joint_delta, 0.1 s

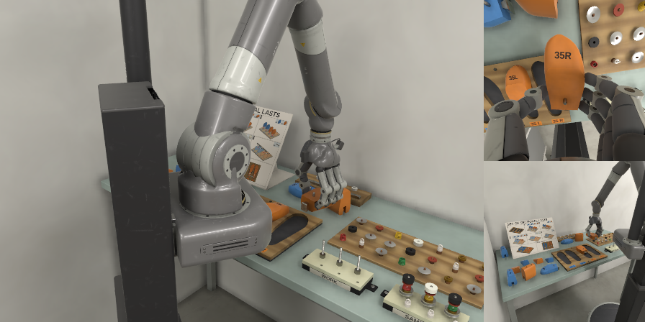R joints -29 26 4 123 -13 35 99, 434 236 135, 1 0 -100, 30 -95 0, 60, tips 0 -42 175, 30 42 178, 0 42 178, -30 40 177. Torso joints 863. Base. Camera -142 -762 709, 30 87 -38, 95 -32 1

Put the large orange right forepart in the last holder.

R461496522547490454492485t500545482i500471493m500473493r500475494 B500500500
